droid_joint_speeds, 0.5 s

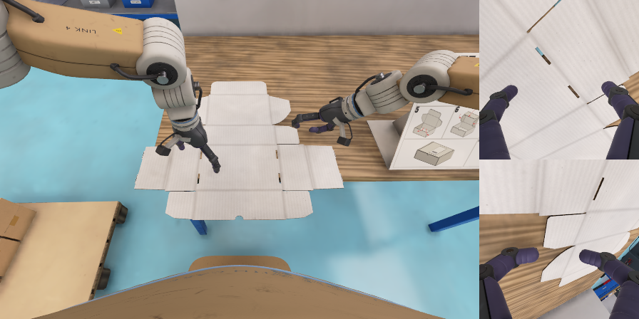R joints 88 40 -108 84 -34 9 41, 513 -189 47, 28 52 -81, -18 86 48, 46, tips 0 -32 130, 0 31 131. L joints 100 7 -114 87 -67 8 45, 409 113 50, 3 -1 -100, 58 81 1, 110, tips 0 64 146, 0 -63 147. Torso joints 482. Base. Head 0 57. Camera 93 -1 537, 54 0 -84, 0 -100 0

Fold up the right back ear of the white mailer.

[-0.12, -0.07, 0.02, -0.16, 0.13, 0.10, -0.08, 0.63, 0.000, 0.000, 0.000, 0.000, 0.000, 0.000, -0.02, -0.37, -0.19, -0.32, 0.17, 0.18, -0.57, 0.13, 0.000, 0.000, 0.000, 0.000, 0.000, 0.000, 0.000, 0.000, 0.000, 0.000, 0.00, 0.00]
